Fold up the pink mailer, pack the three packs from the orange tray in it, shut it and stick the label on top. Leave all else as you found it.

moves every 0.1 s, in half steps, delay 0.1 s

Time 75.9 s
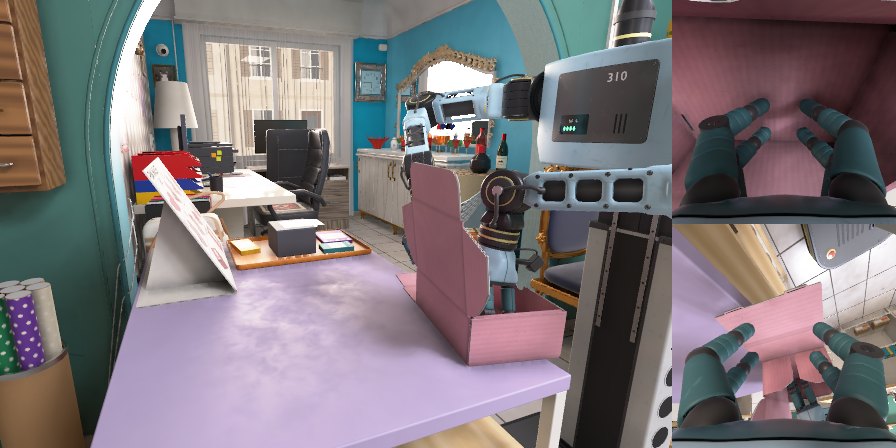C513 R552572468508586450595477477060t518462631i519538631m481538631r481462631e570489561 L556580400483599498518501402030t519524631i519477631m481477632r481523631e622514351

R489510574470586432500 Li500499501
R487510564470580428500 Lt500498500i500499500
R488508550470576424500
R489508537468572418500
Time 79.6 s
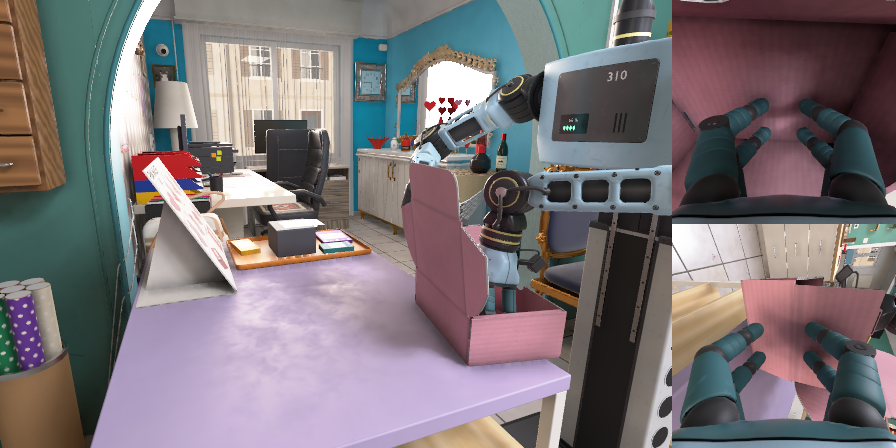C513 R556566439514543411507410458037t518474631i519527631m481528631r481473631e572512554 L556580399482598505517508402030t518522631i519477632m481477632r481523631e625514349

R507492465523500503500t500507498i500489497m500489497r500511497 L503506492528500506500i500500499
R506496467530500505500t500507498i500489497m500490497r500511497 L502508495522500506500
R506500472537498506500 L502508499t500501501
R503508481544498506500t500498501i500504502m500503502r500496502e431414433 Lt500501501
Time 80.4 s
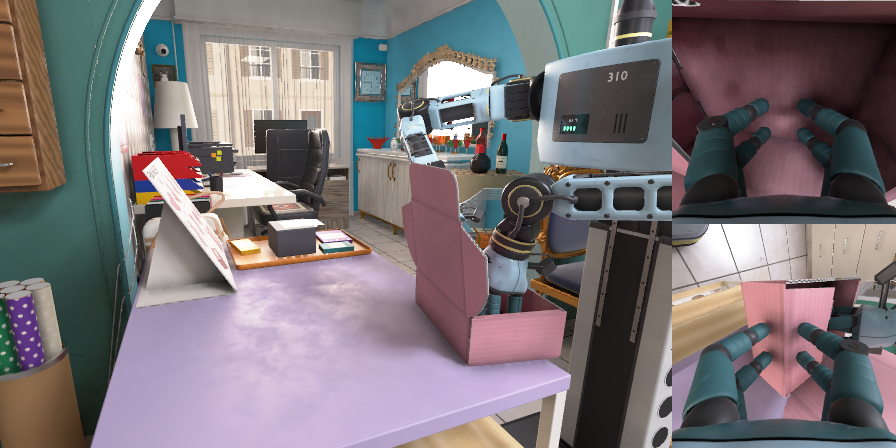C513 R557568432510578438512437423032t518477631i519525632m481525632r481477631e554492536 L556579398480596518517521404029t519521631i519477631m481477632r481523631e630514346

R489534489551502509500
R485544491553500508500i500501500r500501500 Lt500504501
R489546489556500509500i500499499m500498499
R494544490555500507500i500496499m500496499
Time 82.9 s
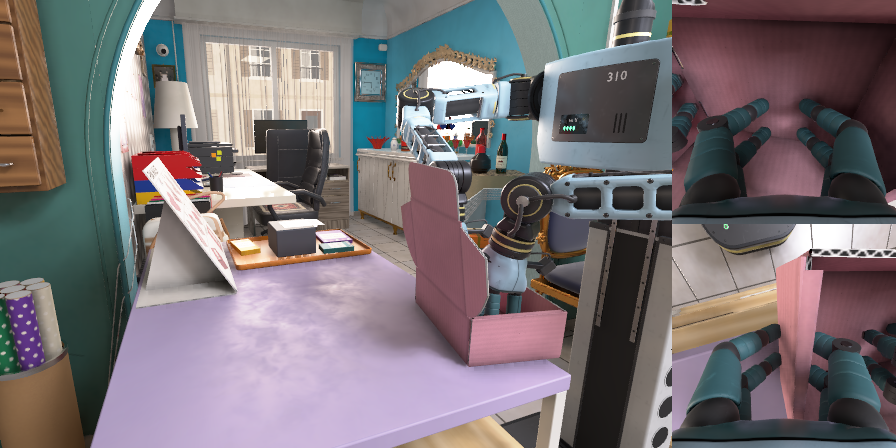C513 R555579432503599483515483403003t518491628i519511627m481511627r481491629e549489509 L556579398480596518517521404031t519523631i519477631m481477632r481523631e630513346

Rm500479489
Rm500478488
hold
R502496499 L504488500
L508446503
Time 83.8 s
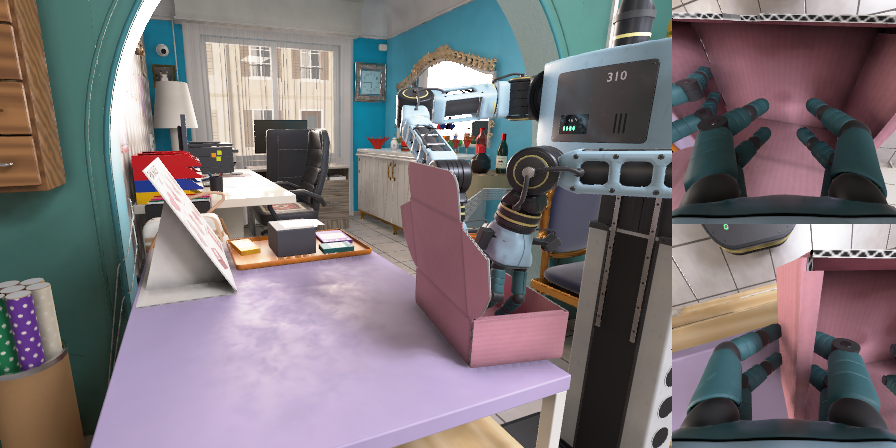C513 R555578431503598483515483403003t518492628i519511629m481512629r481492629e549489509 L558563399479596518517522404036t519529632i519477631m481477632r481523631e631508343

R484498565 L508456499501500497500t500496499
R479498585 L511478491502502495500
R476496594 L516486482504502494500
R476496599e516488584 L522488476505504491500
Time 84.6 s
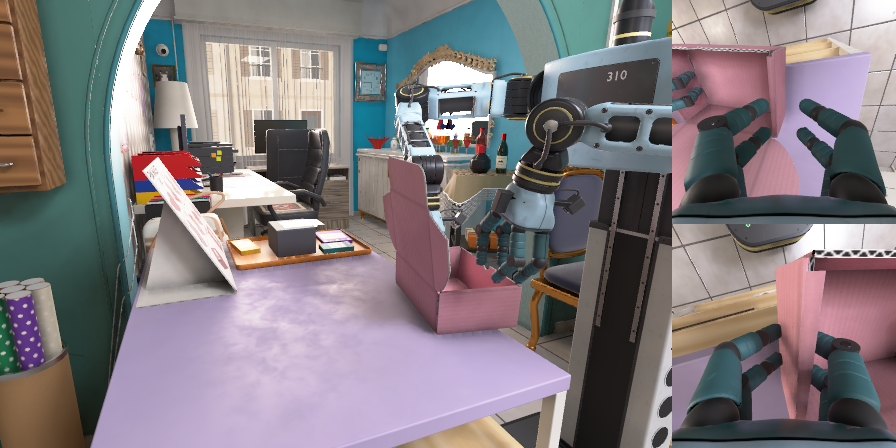C513 R547578458503598482515482403003t518492628i519512629m481512629r481492629e553484535 L563553394485596523516525405031t519523631i519477631m481477632r481523631e636504339

R492498534 L509496490
L507498495
R500500506
hold
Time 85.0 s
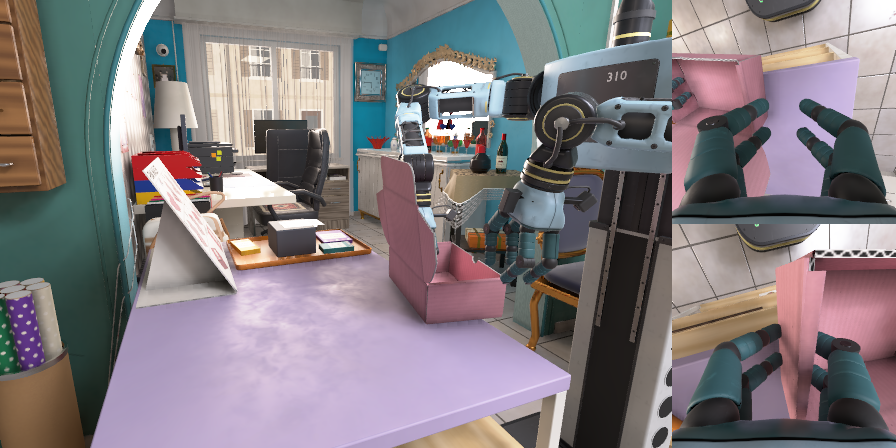C513 R546577464503598483515482403003t518492628i519512629m481512629r481492629e555484538 L564553392487596524515526404031t519523631i519477631m481477632r481523631e637503339

hold
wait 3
L504498500
hold
hold
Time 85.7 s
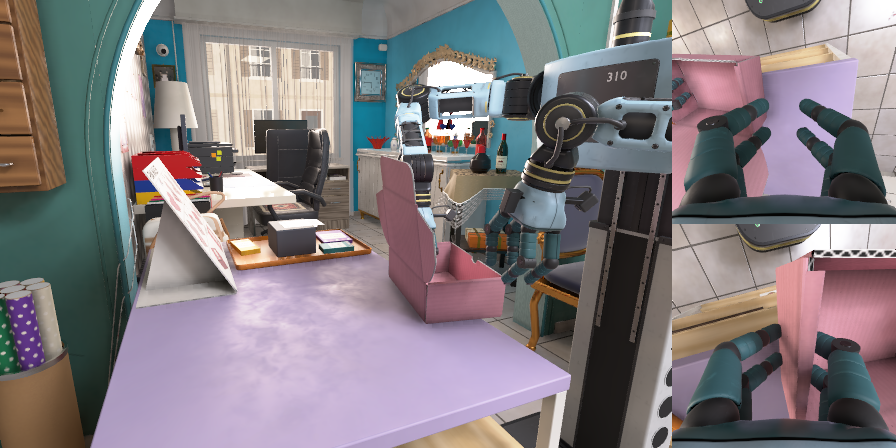C513 R546578464503598483515483403003t518492628i519512629m481512629r481492629e554484538 L565553392487596524515525404031t519523631i519477631m481477632r481523631e637503339

L503498501
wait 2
B501498502
B504489507
B508477516
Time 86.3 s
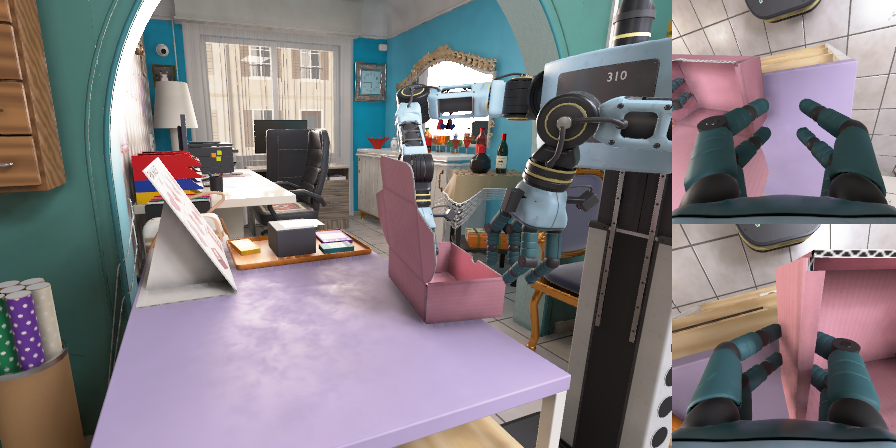C513 R545577464503599483516483403003t518492628i519511629m481512629r481492629e553484539 L565552392487596524516526405031t519523631i519477631m481477632r481523631e637503340

B513464525
B517454532
B521446537
B523442540
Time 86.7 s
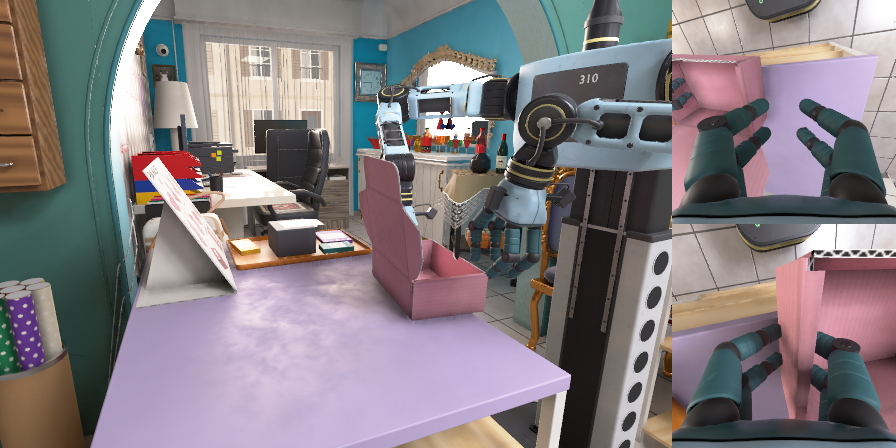C513 R532578469505598483524483405003t518492628i519511629m481512629r481492629e533484544 L558552399485596522524525406031t519523631i519477631m481477632r481523631e634503353

B523441541
B522443540
B520448537
B517455532
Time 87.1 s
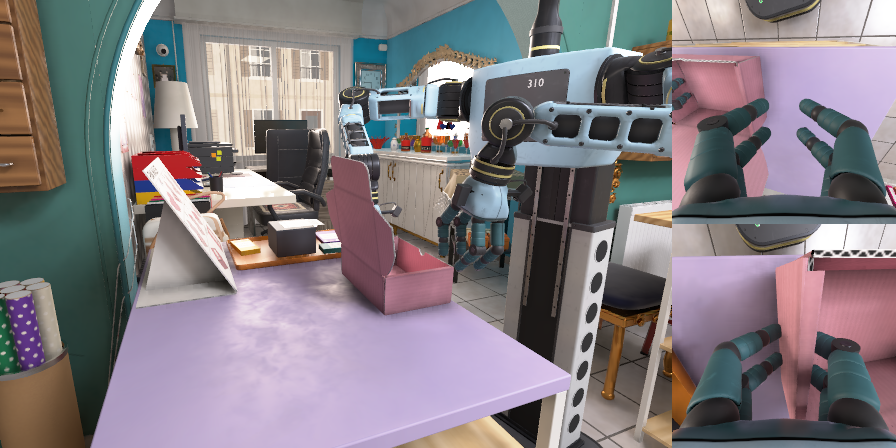C513 R514578473507598484535482408003t518492628i519511629m481512629r481492629e507484548 L548552407483596520535525410031t519523631i519477631m481477632r481523631e630503370

B513465524
B508477516
B504490507
hold
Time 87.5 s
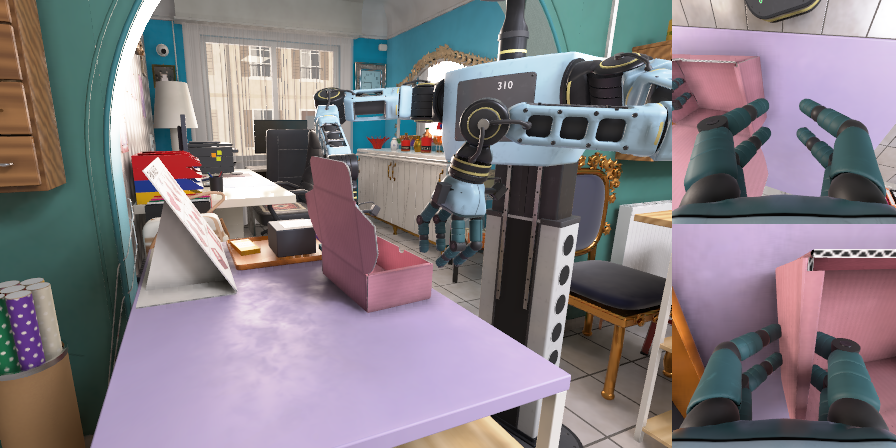C513 R506578475508598484540482410003t518493627i519512629m481513629r481494628e495484549 L543552410482596519540525412031t519523631i519477631m481477632r481523631e628503378

Rt500513494i500475486m500474485
hold
Ri500474485m500473484r500525484
hold
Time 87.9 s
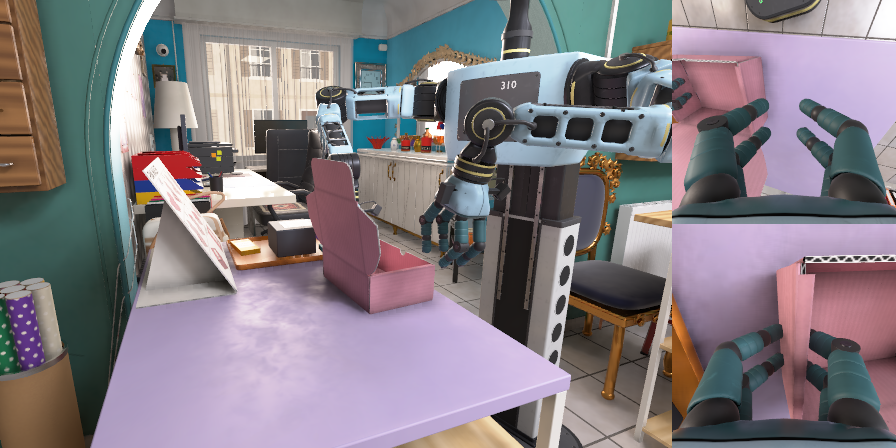C513 R506578474507598484540483410003t518493628i519513630m481513630r481494628e495484549 L544553410482596520539525412031t519523631i519477631m481477632r481523631e627503377

hold
hold
hold
R504500498505498502500t500506497i500486494m500485493r500513493
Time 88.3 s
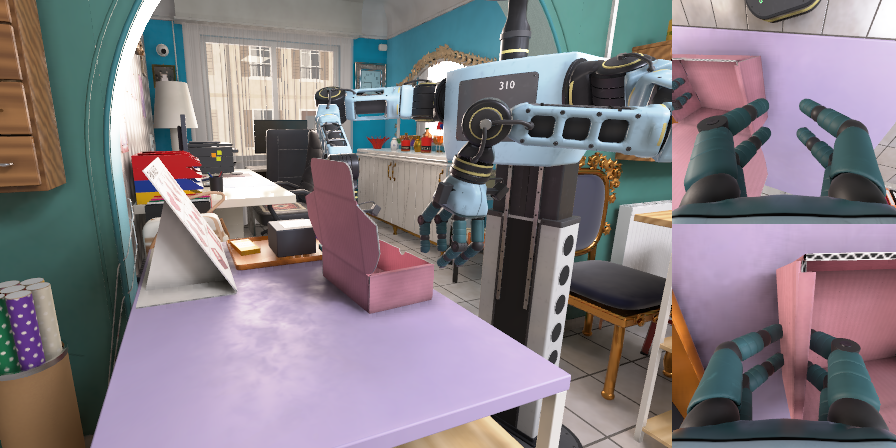C513 R506578474507599484540483410003t518493628i519513630m481513630r481494628e495484549 L544552410482596520539525412031t519523631i519477631m481477632r481523631e627503377

R504502498509498505500t500499500i500499500m500501500r500501500
R506502498514496507500t500498500i500502500m500502500r500498500
R507504497514496507500t500496500i500504500m500504500r500496500
R507500497511496506500t500490501i500508500m500508500r500489501
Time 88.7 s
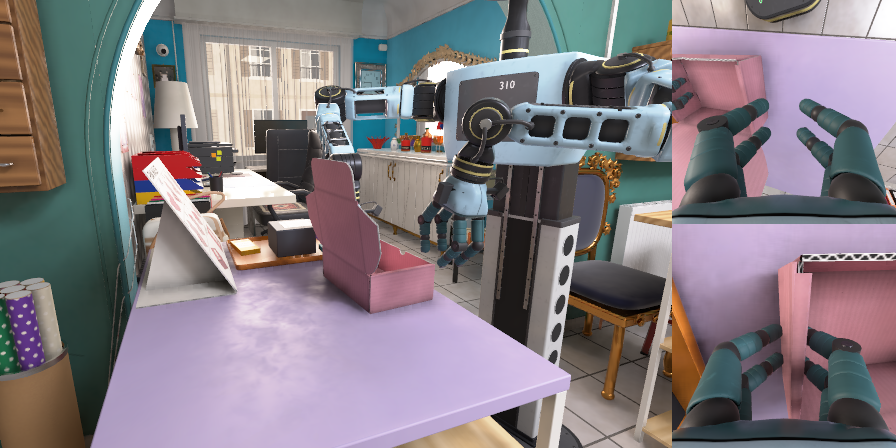C513 R507578474504600492542491410010t518490628i519516630m481517630r481491628e495484544 L544553410482596520539525412031t519523631i519477631m481477632r481523631e627503377

R504488498t500486502i500510500m500510500r500485502
R503462501500498500500t500489503i500506501m500505501r500486503
R502436504r500492502
R499424509495500498500r500497501
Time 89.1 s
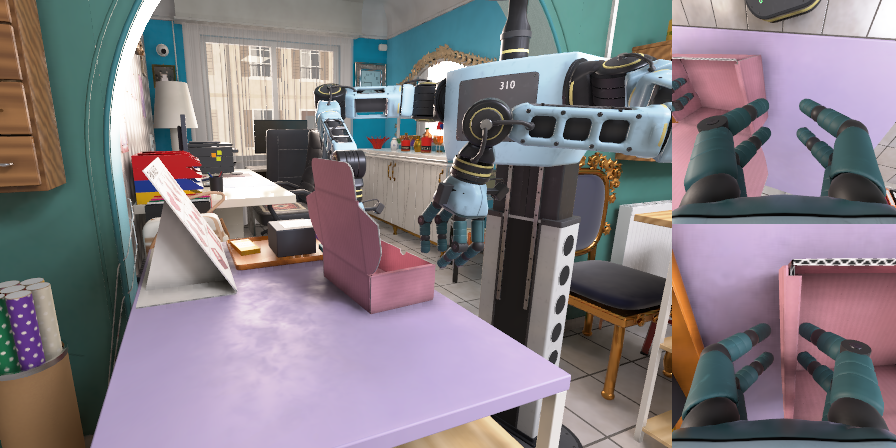C513 R507571474504600492543491410029t518477631i519523631m481523631r481477631e495482545 L544552410482596520539525412031t519523631i519477631m481477632r481523631e627503377

R497426514492500497500
R492442523491500495500
R488460529489500494500
R489490526489500494500e513500551
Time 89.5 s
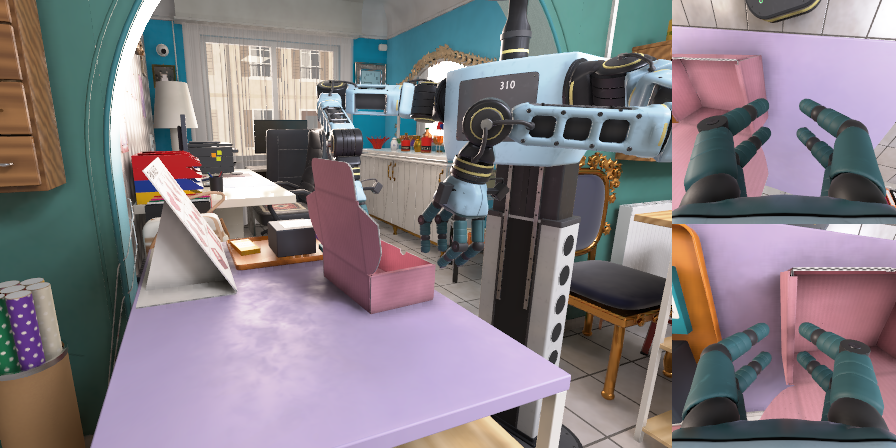C513 R506562477506599487543486411030t518477631i519523631m481523631r481477631e497479554 L544552410482596520539526412031t519523631i519477631m481477632r481523631e627503377

R492512518487500495500e510510535
R498526510490500496500e504508516
R500526504e501512502
R502520504
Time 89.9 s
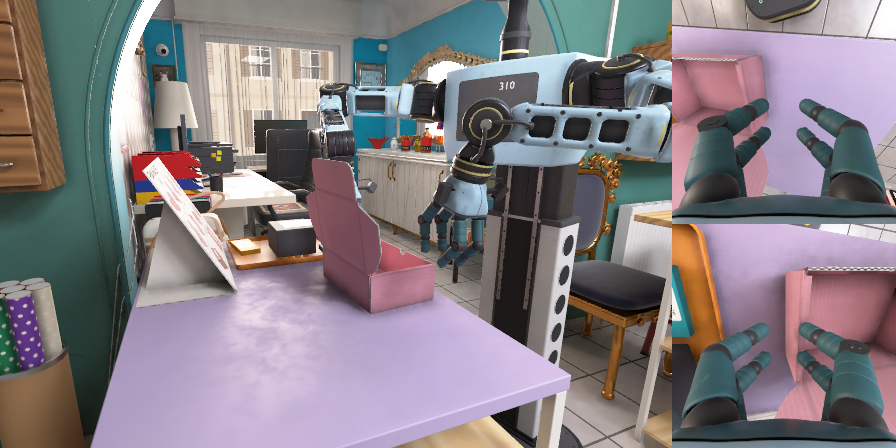C513 R505564479509598481543479412029t518477631i519523631m481523631r481477631e498480559 L544552410481596520539525412031t519523631i519477631m481477632r481523631e627503377

R502518504
R501506502507500501500m500500501
R504488498510500504500
R508460503516500508500i500499501
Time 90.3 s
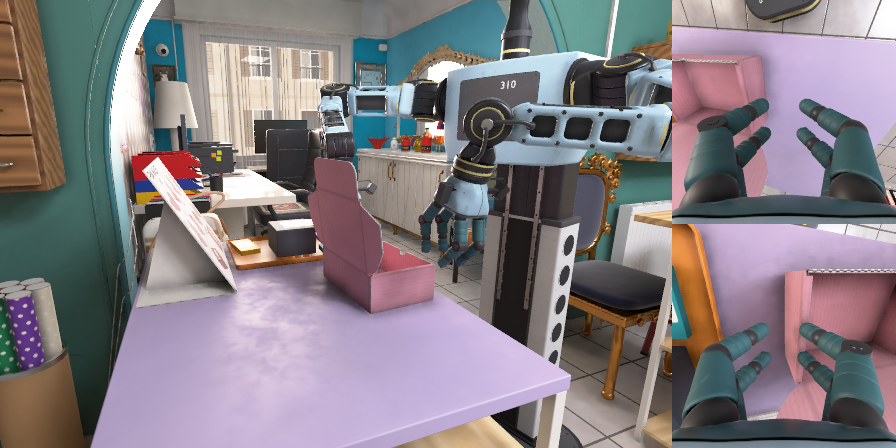C513 R505564479508598482543480412030t518477631i519524631m481523631r481477631e498480559 L544553410482596520539525412031t519523631i519477631m481477632r481523631e627503377

R515432511517500510500
R524418527516500513500
R531426539512500512500
R523450534508500510500
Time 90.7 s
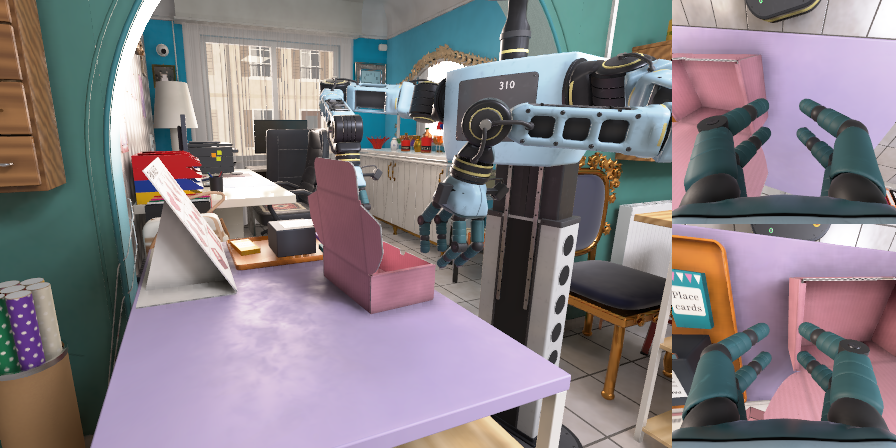C513 R508553482502599490544490410029t518477631i519523631m481523632r481477631e499475561 L544552410482596520539526412031t519523631i519477631m481477632r481523631e627503377

hold
hold
hold
hold
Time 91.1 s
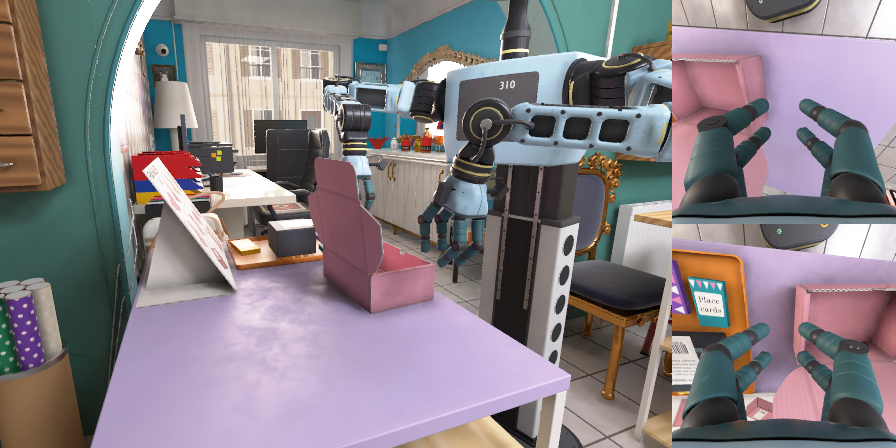C513 R509550485500600492544493410029t518477631i519523631m481523632r481477631e499474562 L544553410482596520539525412031t519523631i519477631m481477632r481523631e627503377

hold
hold
R503498501
R503498501
hold
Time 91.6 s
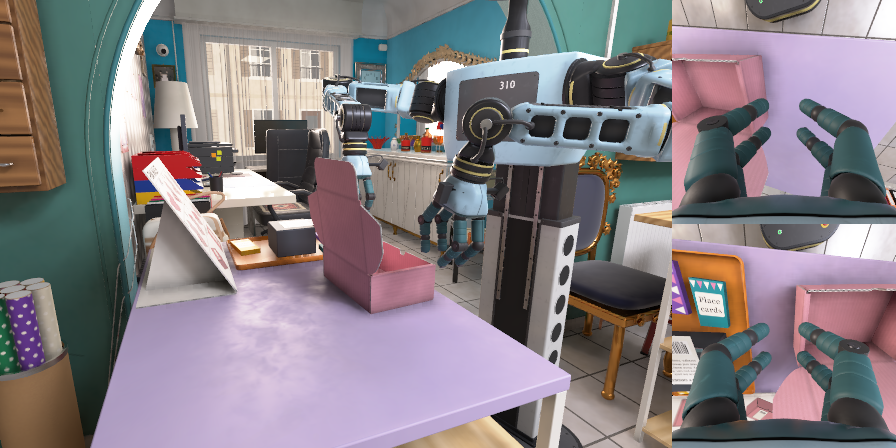C513 R509550485500600492544493410029t518477631i519523631m481523632r481477631e499474562 L544553410482596520539525412031t519523631i519477631m481477632r481523631e627503377

hold
Rt500496501i500504501m500504501r500496501
Rt500477503i500522502m500522502r500478503
Rt500452497i500549496m500546497r500456498
Rt500441486i500563484m500561485r500441487
Rt500450479i500550482m500554479r500448481
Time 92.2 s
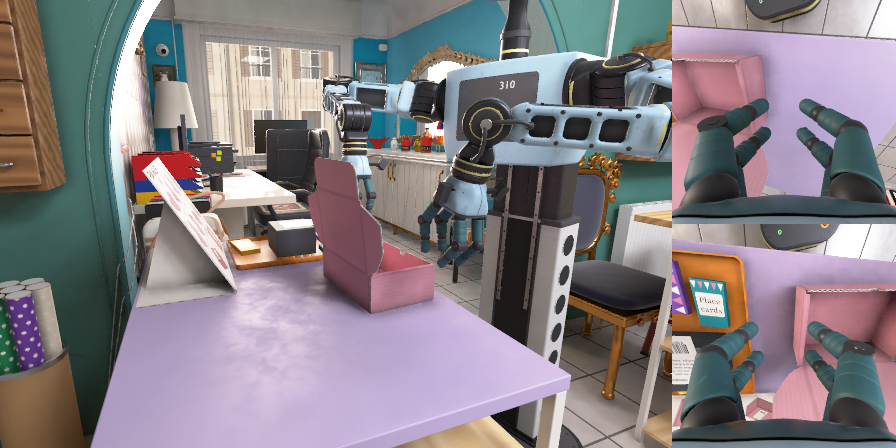C513 R509550485500600492544493410111t518435631i519562631m481560632r481442632e499474562 L544552410482596520539525412031t519523631i519477631m481477632r481523631e627503377

Rt500471482i500533481r500464481
hold
hold
hold
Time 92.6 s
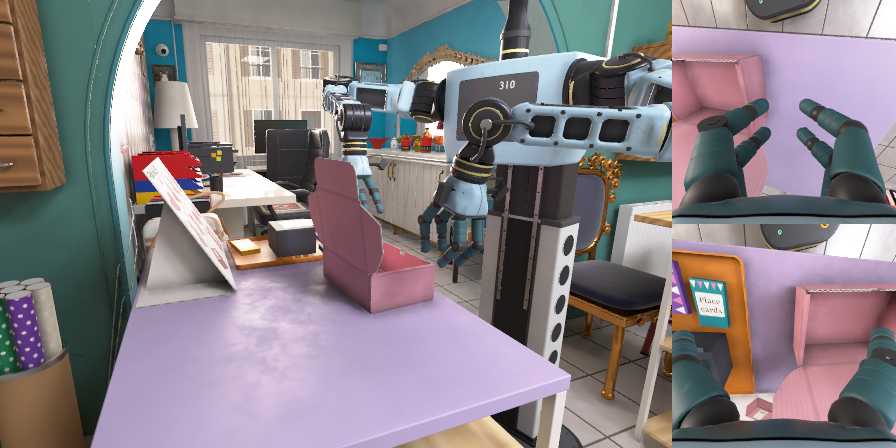C513 R509550485500600492544493410112t518408615i519592614m481593614r481407614e499474562 L544552410482596520539525412031t519523631i519477631m481477632r481523631e627503377

R492512549502504499500t500513508i500487508m500488507r500513508e518508544
R483524594504506498500m500487508
R474534630504508498500t500513508i500487508m500487508r500513508
R471536640504510500500t500511508i500488508m500488508r500512508
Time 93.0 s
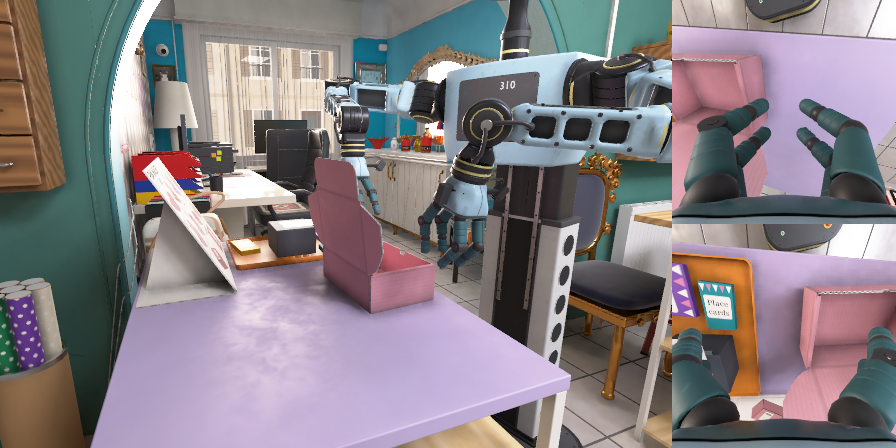C513 R506553496500600493541494409112t518420622i519581621m481583621r481418621e505478574 L544553410482596520539526412031t519523631i519477631m481477632r481523631e627503377

R472538642506510500500t500511507i500489507m500488508r500512508
R471538640507510501500t500505503i500490506m500489507r500511507
R471538640509510501500t500505503i500494504m500494504r500506504e607540585
R471538640509510501500t500503501i500497501m500497501r500503501e605522571
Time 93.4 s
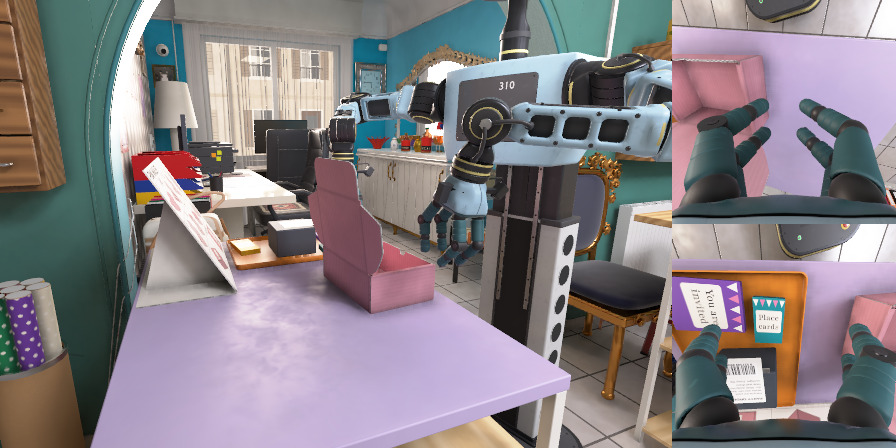C513 R501559517500600495537495407112t518429628i519572628m481572628r481428628e523487594 L544552410482596520539525412031t519523631i519477631m481477632r481523631e627503377

R470538642509510501500t500511504i500488504m500488504r500512504e602512557
R472536635509508501500t500501501i500499501m500498501r500502501e589510543
R482524598507506501500
R492512553i500504499r500496499
